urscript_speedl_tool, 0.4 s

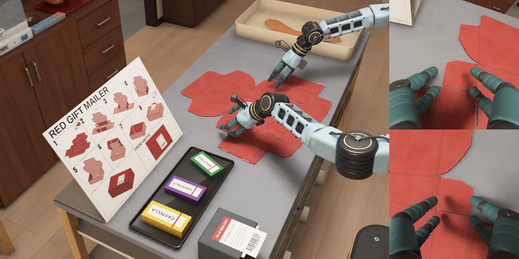R 312 892 1364, -47 88 -1, 46 25 85, 50, tips 19 -33 131, 19 33 131, -19 34 131, -19 -33 131. L 113 886 1094, -52 70 49, 46 -25 85, 50, tips 19 33 131, 19 -33 131, -19 -32 132, -19 33 131. Base. Camera 1764, -1 64 77, 100 1 0

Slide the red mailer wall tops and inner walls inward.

speedl(in_tool([-0.116, -0.006, -0.047, 0.00, 0.00, 0.00]), a=5) # right
rq_move(141) # right
set_thumb([0.000, 0.000, 0.000]) # right
set_index([0.000, 0.000, 0.000]) # right
set_middle([0.000, -0.001, -0.002]) # right
set_ring([0.000, 0.000, 0.000]) # right
speedl(in_tool([-0.141, -0.016, -0.125, 0.00, -0.21, -0.01]), a=5) # left
rq_move(141) # left
set_thumb([0.000, 0.000, 0.000]) # left
set_index([0.000, 0.000, 0.000]) # left
set_middle([0.000, -0.004, -0.002]) # left
set_ring([0.000, 0.000, 0.000]) # left
set_base([0.000, 0.000, 0.000])
